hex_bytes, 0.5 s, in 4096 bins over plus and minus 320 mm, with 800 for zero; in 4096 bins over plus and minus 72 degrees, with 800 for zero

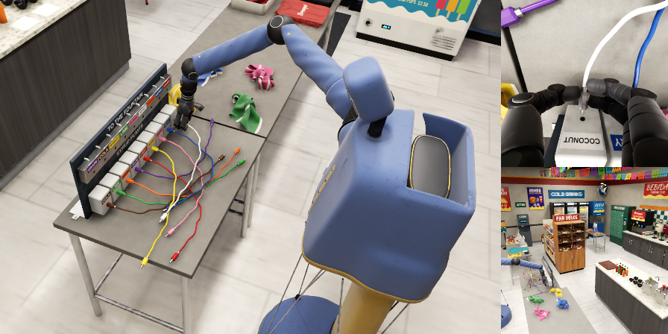R -210 1499 1764, -11 99 4, -34 0 -94, 8, tips 0 -17 158, 15 11 160, -15 16 161. Base. Camera 1547, 5 71 71, 100 -8 0

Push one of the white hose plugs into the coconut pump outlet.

7E88057F68028057EEFFF8007F680A800806806800806806800800800
